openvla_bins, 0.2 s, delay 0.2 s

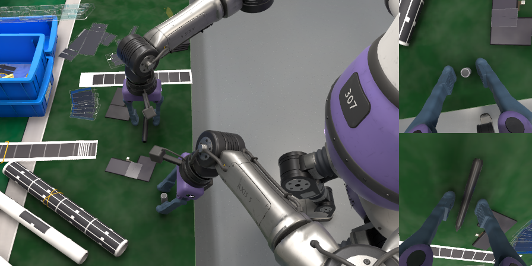R -138 -37 946, -4 61 79, -100 0 -5, 36. L -75 140 806, -54 52 66, -3 -80 60, 36. Camera 1504, 4 -60 -80

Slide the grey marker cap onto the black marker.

128 128 128 127 128 128 67 128 128 128 128 128 128 25
